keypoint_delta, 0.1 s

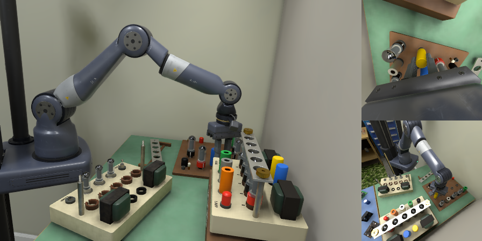R 169 376 861, 0 100 0, -91 0 -42, 25. Base. Camera 1255, 2 29 96, 100 -7 0

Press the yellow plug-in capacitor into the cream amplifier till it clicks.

R484473487477500489522500510 B500500500
